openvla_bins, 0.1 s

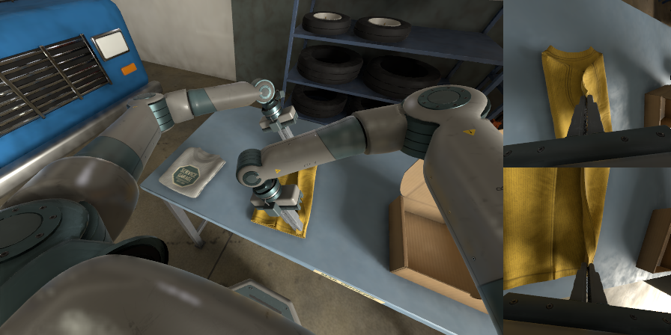R 138 176 556, 53 68 51, 78 -14 -61, 4. L 168 -74 730, 53 68 51, 78 -14 -61, 3. Base. Head 25 50. Camera 571, 0 -64 -77

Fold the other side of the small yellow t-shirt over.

128 129 129 128 128 128 3 128 131 132 128 128 128 0 128 128 128 128 128
